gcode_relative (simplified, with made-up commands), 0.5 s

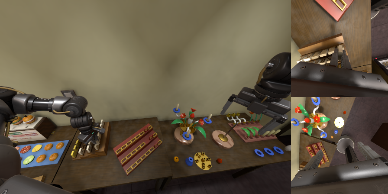R 450 -290 467, 0 0 -100, -59 -80 0, 110. L 360 391 180, 0 0 -100, -99 17 0, 10. Camera 134 19 773, 76 17 -62, 22 -97 0

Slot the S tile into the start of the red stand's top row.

T2 G91 G1 X5.6 Y-99.8 Z2.2 A0.3 B-0.3 C49.2 S0.4
